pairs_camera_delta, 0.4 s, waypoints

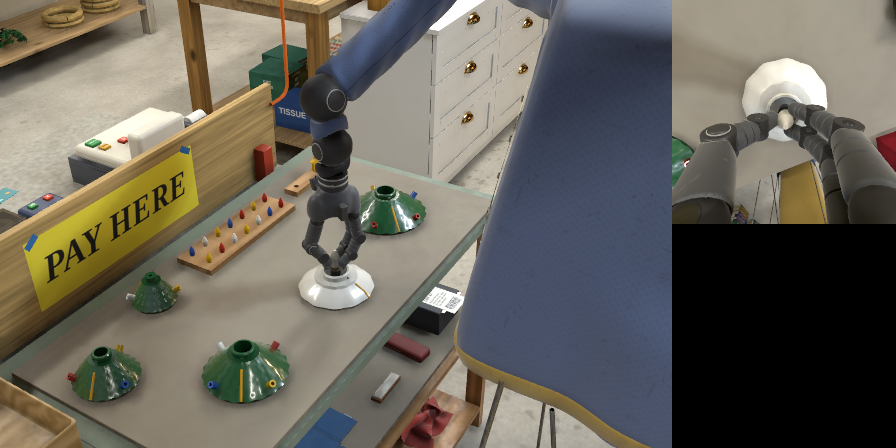R -3 69 1697, 2 82 57, 89 -27 36, 8, tips 0 -18 176, 15 14 177, -15 11 177. Base. Camera 1070, -3 -84 -54

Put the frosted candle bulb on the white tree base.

position x=-1 y=-1 z=+4 rotation rx=+0.8 ry=+38.4 rz=+26.6 grip=-8 thumb thumb_x=+0 thumb_y=+6 thumb_z=-2 index index_x=+0 index_y=-5 index_z=-2 middle middle_x=+0 middle_y=-2 middle_z=-1 | base forward=+0 left=+0 turn_left=+0.0
